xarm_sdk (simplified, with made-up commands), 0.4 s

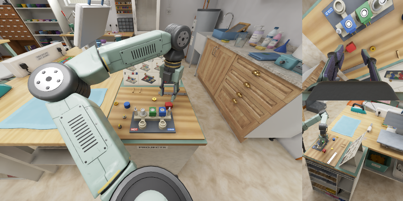R 623 -84 116, 0 0 -100, 54 84 0, 50. Base. Head 0 43. Camera 239 0 434, 73 0 -68, 0 -100 0
arm.set_servo_cartesian([623.2, -84.3, 116.2, -180.0, -0.2, 147.3])
arm.set_gripper_position(357)
base.move(0.0, 0.0, 0.0)
head.move(-0.1, 43.0)

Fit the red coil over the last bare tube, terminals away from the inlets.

arm.set_servo_cartesian([636.2, -95.8, 85.3, -179.8, 0.1, 179.9])
base.move(0.0, 0.1, 0.0)
head.move(-0.2, 43.0)
